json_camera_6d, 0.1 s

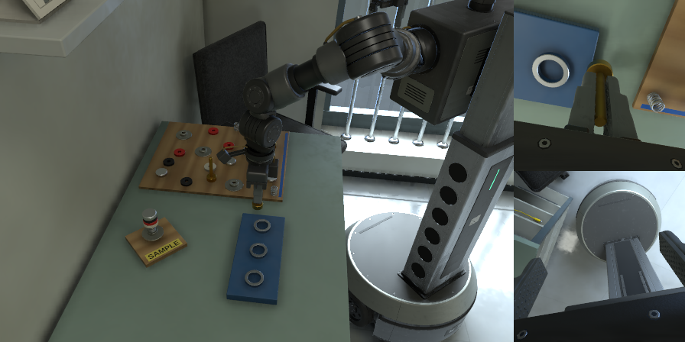R 406 -461 1424, -2 77 64, 85 -32 43, 110. L 3 63 1119, -2 77 64, 12 -63 76, 9. Base. Camera 1616, 2 -77 -64
{"right": {"position": [0.406, -0.461, 1.424], "rotation": [-0.534, -0.548, 0.644, 0.845, -0.324, 0.425], "gripper": 0.110}, "left": {"position": [0.003, 0.063, 1.119], "rotation": [-0.993, -0.091, 0.075, 0.116, -0.635, 0.764], "gripper": 0.009}, "base": [0.000, 0.000, 0.000]}

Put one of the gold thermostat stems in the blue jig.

{"right": {"position": [0.406, -0.461, 1.424], "rotation": [-0.534, -0.549, 0.643, 0.845, -0.324, 0.425], "gripper": 0.110}, "left": {"position": [0.002, 0.093, 1.073], "rotation": [-0.993, -0.093, 0.074, 0.116, -0.628, 0.769], "gripper": 0.000}, "base": [0.000, 0.000, 0.000]}
